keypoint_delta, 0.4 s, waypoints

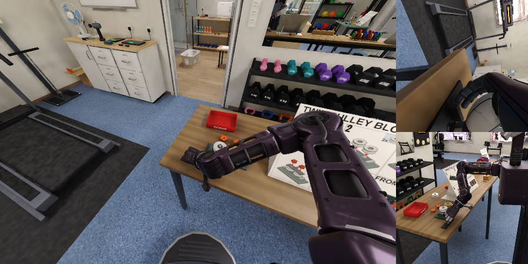R -16 502 308, 19 84 51, -94 1 34, 28, tips 13 19 104, 20 60 105, 5 60 105, -8 34 55, -18 33 49. Base. Camera 526, 0 73 69, 100 0 0

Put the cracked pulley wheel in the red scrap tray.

R504453505504511480482502501t500488500i500512500m500512500r500500499l500500500 B500500500
